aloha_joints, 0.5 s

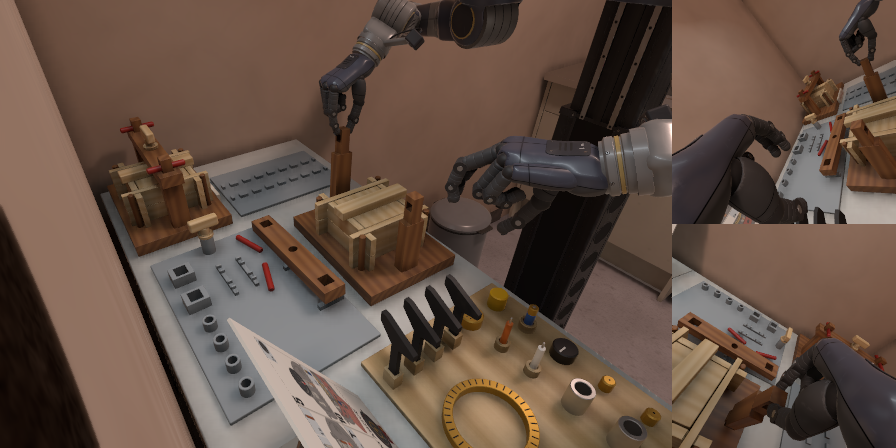R joints 95 80 -82 138 62 -66 47, 382 -256 210, 14 11 -98, 99 0 14, 7, tips 16 30 124, 17 59 126, 7 45 63, -10 43 56, -22 41 51. L joints 70 50 -60 120 88 -71 -23, 424 133 256, 25 -39 -89, -48 74 -46, 58, tips 15 -10 125, 23 -83 126, 6 -83 126, -10 -40 66, -21 -39 60. Torso joints 586. Base. Camera 808 403 549, -43 -68 -59, -85 53 0
[1.221, 0.868, -1.051, 2.096, 1.540, -1.243, -0.398, 0.60, 0.015, -0.010, 0.125, 0.023, -0.083, 0.126, 0.006, -0.083, 0.126, -0.010, -0.040, 0.066, -0.021, -0.039, 0.060, 1.655, 1.389, -1.431, 2.402, 1.082, -1.149, 0.814, 0.07, 0.016, 0.030, 0.124, 0.017, 0.059, 0.126, 0.007, 0.045, 0.063, -0.010, 0.043, 0.056, -0.022, 0.041, 0.051, 0.586, 0.000, 0.000, 0.000]

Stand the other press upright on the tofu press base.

[1.222, 0.867, -1.051, 2.097, 1.540, -1.243, -0.398, 0.60, 0.015, -0.010, 0.125, 0.023, -0.084, 0.126, 0.006, -0.083, 0.126, -0.010, -0.040, 0.066, -0.021, -0.039, 0.060, 1.669, 1.370, -1.441, 2.409, 1.045, -1.154, 0.852, 0.00, 0.020, 0.053, 0.116, 0.020, 0.036, 0.116, 0.007, 0.045, 0.063, -0.010, 0.043, 0.056, -0.021, 0.041, 0.051, 0.586, 0.000, 0.000, 0.000]
